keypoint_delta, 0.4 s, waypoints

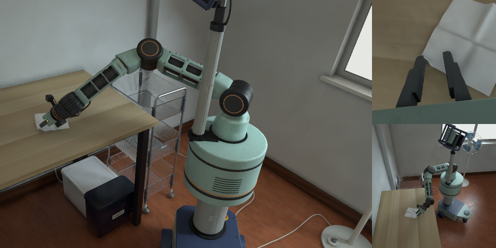R -490 868 1240, -62 71 34, 48 0 88, 26. Camera 1636, 7 53 84, 99 -13 0

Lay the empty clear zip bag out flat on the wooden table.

R619456597495498485487498488
